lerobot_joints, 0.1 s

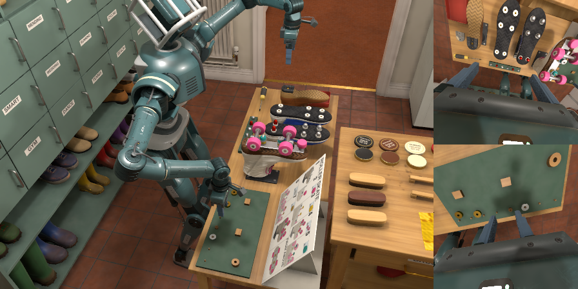R joints 83 85 -110 120 -105 67 38, 323 -383 118, 0 0 -100, -1 -100 0, 40. L joints 124 42 -105 90 114 -99 46, 472 222 435, 0 0 -100, 0 -100 0, 110. Torso joints 454. Base. Camera 624 -1265 1257, -24 71 -66, 96 27 -7
{"right_j1.pos": 83.4, "right_j2.pos": 85.3, "right_j3.pos": -110.4, "right_j4.pos": 119.8, "right_j5.pos": -104.6, "right_j6.pos": 66.9, "right_j7.pos": 38.3, "right_grip.pos": 36, "left_j1.pos": 123.6, "left_j2.pos": 42.3, "left_j3.pos": -104.6, "left_j4.pos": 89.8, "left_j5.pos": 114.4, "left_j6.pos": -98.7, "left_j7.pos": 46.2, "left_grip.pos": 100, "t1.pos": 454.3, "forward.pos": 0.0, "left.pos": 0.0, "turn_left.pos": 0.0}

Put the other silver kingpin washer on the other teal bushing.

{"right_j1.pos": 79.3, "right_j2.pos": 88.1, "right_j3.pos": -112.6, "right_j4.pos": 116.1, "right_j5.pos": -106.5, "right_j6.pos": 60.4, "right_j7.pos": 33.2, "right_grip.pos": 36, "left_j1.pos": 123.6, "left_j2.pos": 42.2, "left_j3.pos": -104.6, "left_j4.pos": 89.7, "left_j5.pos": 114.4, "left_j6.pos": -98.7, "left_j7.pos": 46.2, "left_grip.pos": 100, "t1.pos": 454.3, "forward.pos": 0.0, "left.pos": 0.0, "turn_left.pos": 0.0}
